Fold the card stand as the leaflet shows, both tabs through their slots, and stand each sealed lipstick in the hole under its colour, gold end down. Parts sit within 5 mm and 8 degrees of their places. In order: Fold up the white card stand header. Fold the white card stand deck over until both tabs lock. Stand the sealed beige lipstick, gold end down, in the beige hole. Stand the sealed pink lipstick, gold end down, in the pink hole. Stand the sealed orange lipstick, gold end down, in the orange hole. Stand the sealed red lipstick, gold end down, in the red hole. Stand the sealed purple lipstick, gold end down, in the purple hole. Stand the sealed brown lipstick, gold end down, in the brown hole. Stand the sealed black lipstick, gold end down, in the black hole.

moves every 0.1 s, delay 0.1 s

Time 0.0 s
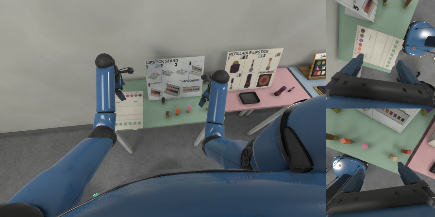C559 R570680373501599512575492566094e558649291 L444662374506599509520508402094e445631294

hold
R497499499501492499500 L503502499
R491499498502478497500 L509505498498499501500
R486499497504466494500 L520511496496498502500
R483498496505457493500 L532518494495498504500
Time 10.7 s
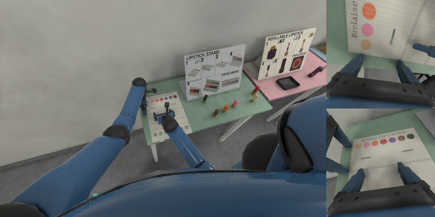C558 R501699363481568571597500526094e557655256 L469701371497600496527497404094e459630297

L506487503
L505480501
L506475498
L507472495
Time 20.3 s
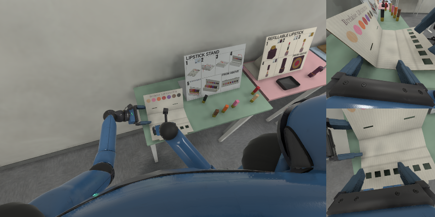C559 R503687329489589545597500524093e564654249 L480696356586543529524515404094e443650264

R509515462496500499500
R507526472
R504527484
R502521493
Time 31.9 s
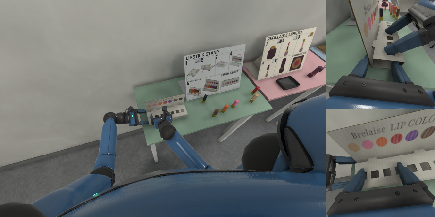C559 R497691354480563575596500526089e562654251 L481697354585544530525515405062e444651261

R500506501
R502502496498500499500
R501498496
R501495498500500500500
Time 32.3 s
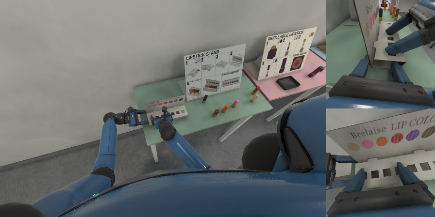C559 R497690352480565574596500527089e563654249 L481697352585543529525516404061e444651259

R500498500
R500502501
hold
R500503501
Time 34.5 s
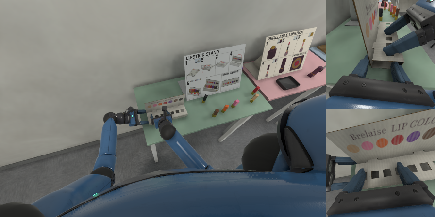C559 R497691354479563575596500527089e561654251 L481697353585544529525516404061e444651260

R500508502
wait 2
R500506503
R499505504498500499500
R499505506
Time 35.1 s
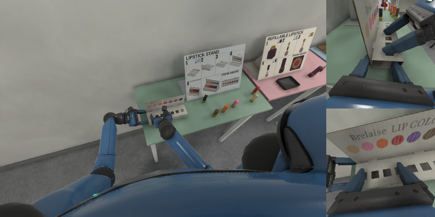C559 R496691355479563575596500527089e561654251 L481697353585543529525516404061e444651260

R499505505
R500504504
hold
hold
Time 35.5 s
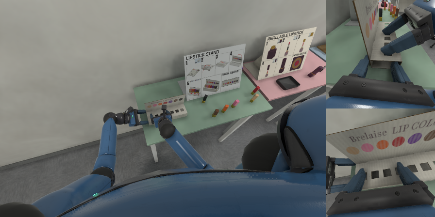C559 R496691356479564574596500527090e560654252 L481697353585543529525516404061e444651260

R501497499499500500503 L501505499501501502504
R504488495499501500500 L501503501501501502508
R515474496499505501500 L500501502
R529464499498509502494 L498499503
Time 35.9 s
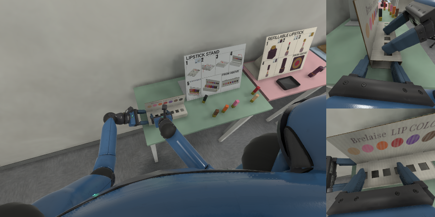C559 R497689354479565573596500527093e561654250 L481697352585544529524516404061e444651259

R543465505497513502500 L492497501
R554472510497516502489 L486495497
R561484512498516502500 L482489495502500501500
R565494513499515501493 L481480494503501501500
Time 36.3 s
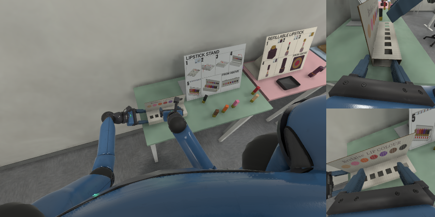C559 R515674356490567574600505509084e561654246 L478695352585545529524517404067e443651259

R567499513500515500500 L481465494505503502500
R567500513500515500496 L481456494507504503500
R567500513500515500500 L477467492502502501500
R567500514500515500495 L473484490496499498500
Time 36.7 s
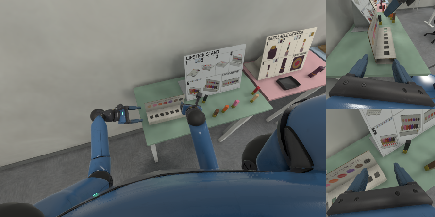C559 R544673362505568573599506487073e556653243 L469681350584545530520525405069e442652255

R566500513499515499500 L477498493494497497500
R566500513499515499496 L486507496495497498500
R567501513500515500500 L494506498497499499500
R568501512500515500495
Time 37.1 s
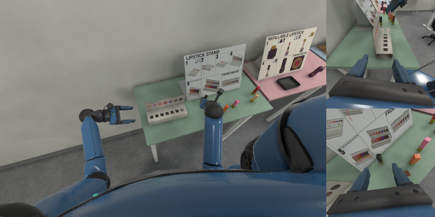C559 R573673368521569570594507466064e552654250 L460679346584545530524518405069e440652255

R567500512500515500500
R567500512499515500496
R566500512499515500500 L500501500
R566500512500515500495
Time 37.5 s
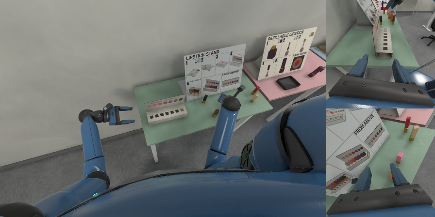C559 R602673373535569563584507446055e554655265 L459679346585545529524517404069e439652255

R567500512500516499500 L500500500
R566502511499515499496
R562506510498511497500
R555510509498507495500
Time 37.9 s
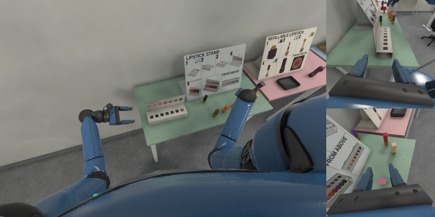C559 R631674379548570553570507429046e564652280 L459679346585545529524517404069e440652255

R540510507498504495500
R524508504498502497500
R511504502499501498500
hold
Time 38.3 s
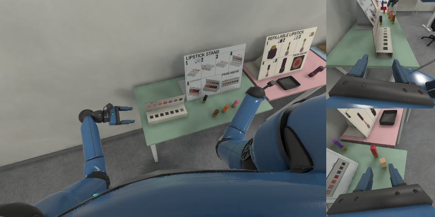C559 R649678382555569547565501424046e572648288 L459679346585545529524517404069e439652255

hold
hold
hold
hold
R500500499 L500499499
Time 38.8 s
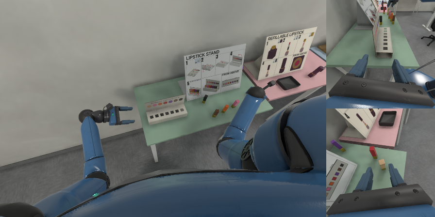C559 R650678382556568547565500424046e572648289 L459679346585545529524517404069e439652255

L501498498
R501499499
hold
hold
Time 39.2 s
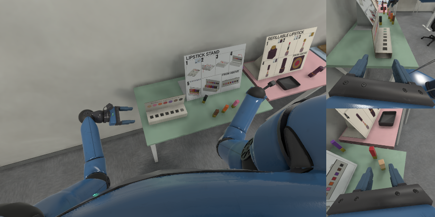C559 R650678382556568547565500424046e572648289 L459679346585545529524517404069e440652254

hold
R504505502500502500500
R509511505500504500494
R513515508500504500500
R515517510500503500488
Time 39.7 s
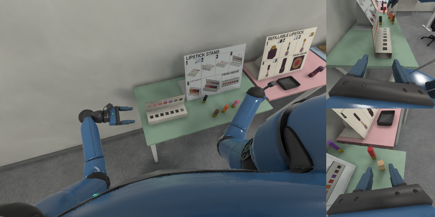C559 R652680383557568545562500422046e574647291 L460679346585545529524517404069e440652254

R513515509500502500500
R510511506
R505505503
hold
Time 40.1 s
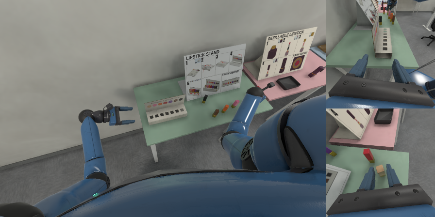C559 R657687387559568543560500420034e577644296 L459679345585545529524517404069e440652254

hold
R500500499500500500478
hold
hold
R500500500
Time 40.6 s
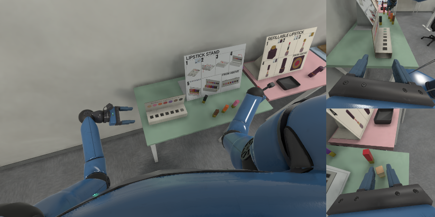C559 R658687387559568543560500420034e578644296 L459679346585545529524517404069e440652254

hold
hold
hold
hold
R500491500500500500493
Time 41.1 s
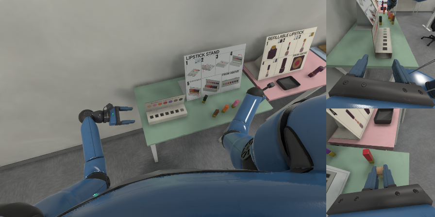C559 R658687387559568543560500420018e578644296 L459679346585545529524517404069e440652254

R498481500
R490468498502500502500
R480458496504500505500
R465459493504498506500
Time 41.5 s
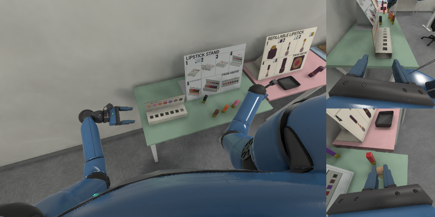C559 R656679387558568544560502420018e577645295 L459679345585545529524517404069e440652254

R451467491504495506500
R443482490502492503500
R438495489500488501500
R436500488500487500500
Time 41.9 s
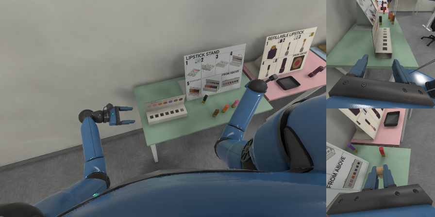C559 R636665383549570552565510424018e569649287 L459679346585545529524517404069e440652254

R436500488500486499500
R436500488500486499500
R436501487500486500500
R436501487500486500500
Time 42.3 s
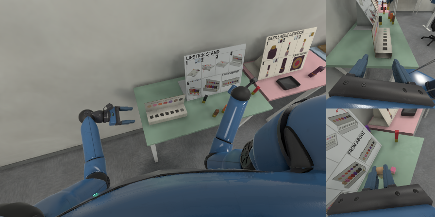C559 R605665377538569562580509441018e556655269 L459679346585545529524517404069e440652254

R436501488499486499500
R435501487499486499500
R435501487500486500500
R436500487500486500500
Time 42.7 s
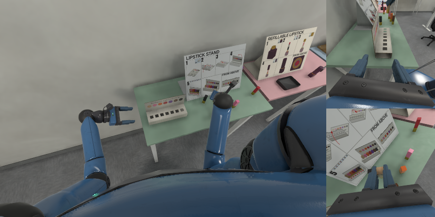C559 R580665371527569567590507456018e553655259 L459679346585545529524517404069e440652254

R436500487500486499500
R435501487500486499500
R435501487500486500500
R435501487499486500500
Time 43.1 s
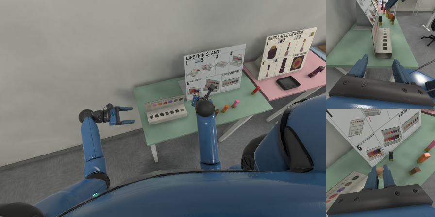C559 R552665365514569571597505475018e554654250 L459679346585545529524517404069e440652254

R435501486499486499500
R435500486500486500500
R434500486500486500500
R434501486499486499500
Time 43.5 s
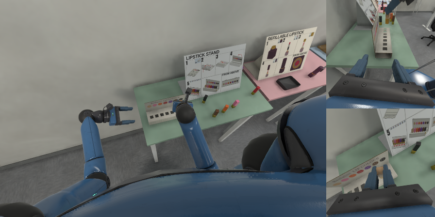C559 R524665359500569572600504496018e558654251 L459679346585545529524517404069e440652254

R435503486499486499500
R441509487500486499500
R448515489501486499500
R463515492502490499500
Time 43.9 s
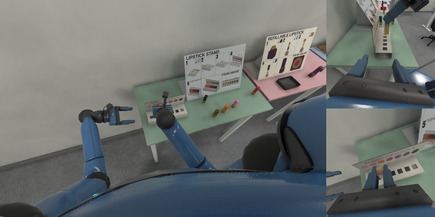C559 R496667353487570571599502516018e555655257 L460679346585545529524517404069e440652254

R478512495502494499500
R490507497501496500500
R497502499500498500500
hold
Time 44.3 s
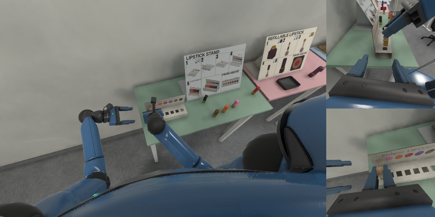C559 R485672350481568571596500527018e554655259 L459679346585545529524517404069e440652254

hold
R500504500
R500509500
R500510501
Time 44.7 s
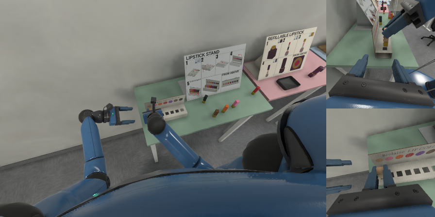C559 R485673350480568570596500527018e554655259 L459679346585545529524517404069e440652254

R500509501
R500508500
R500507500
hold
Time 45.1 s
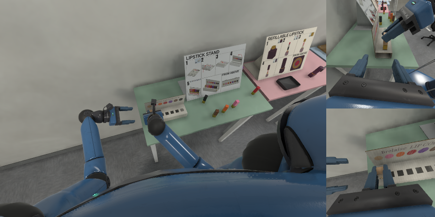C559 R485677351481568570596500527018e555655258 L459679346585545529524517404069e440652254

hold
hold
hold
R499504500
R499509500
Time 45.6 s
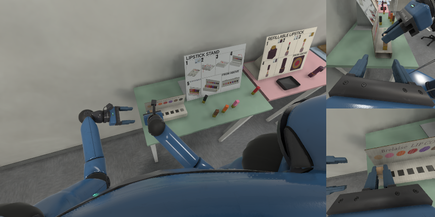C559 R485678351480568570596500527018e555655258 L459679346585545529524517404069e440652254

R500514499
R501517499
R500515500
R500510500500500500510
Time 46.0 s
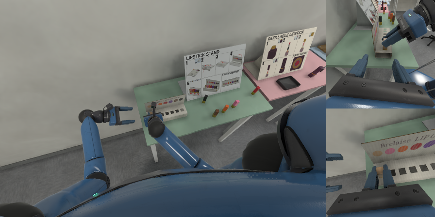C559 R485684351481568570596500527018e556655257 L459679346585545529524517404069e440652254

R500505500500500500506
hold
hold
hold
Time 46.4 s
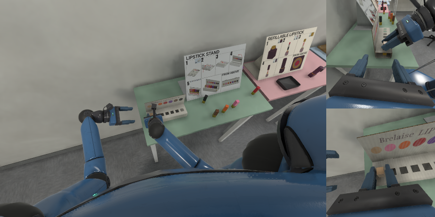C559 R485687351481568570596500527028e556655257 L459679346585545529524517404069e440652254

hold
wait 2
R502494495
R504487489
R508478484
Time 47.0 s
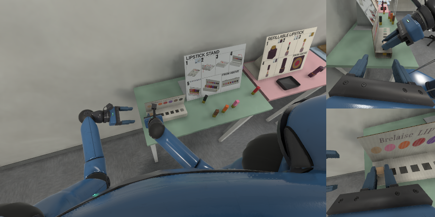C559 R485686350480568570596500527024e557655257 L459679345585545529524517404069e440652254

R514472483499503501503
R531476493496510502500
R549483506494517503504
R560491514495521503500 L500500500
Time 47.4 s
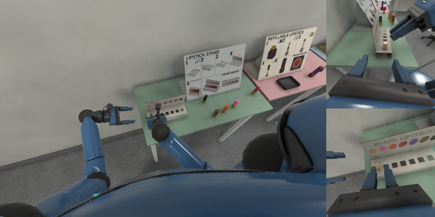C559 R493676345484570570598502520024e561654253 L459679346585545529524517404069e440652255

R563496516497523502503
R564499516499523501500
R565500516499523500500
R565500515499523500500
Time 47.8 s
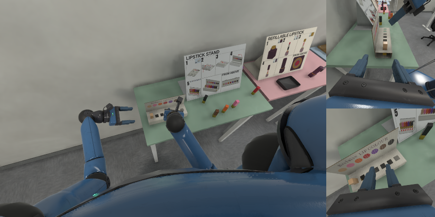C559 R520673351503573568599507488031e561654248 L459679345585545529524517404069e440652254

R564500515499522500504
R564501514499522500500
R564501514499522500503
R564500515499522500500
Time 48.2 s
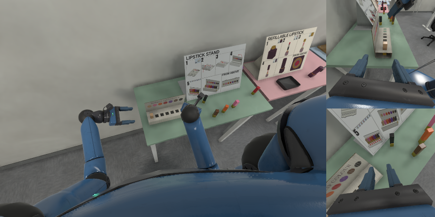C559 R548673358524575562590507456035e556654249 L459679345585545529524517404069e440652254

R564500514498522500500
R563500513498522500500
R563500513499523499505
R563500513499523499500
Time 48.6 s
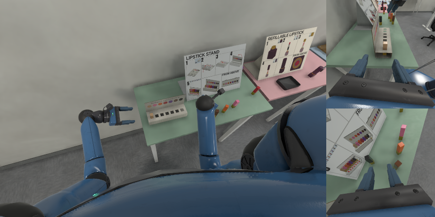C559 R575674364542577549571506430038e553655260 L459679345585545529524517404069e440652254

R562501513499522500500
R559505512498518498500
R553508511498513495500
R538508508498508495500
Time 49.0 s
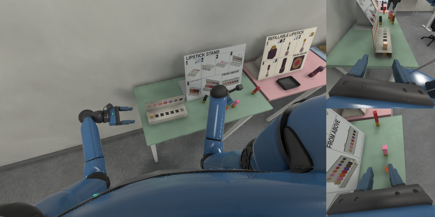C559 R602675370555577532546504411043e556654276 L459679345585545529524517404069e440652254

R523506504499504496503
R511502501
hold
hold
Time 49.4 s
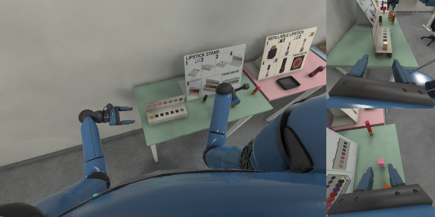C559 R613678372561574526539500408043e558652281 L459679345585545529524517404069e440652254

R500500501
hold
hold
hold
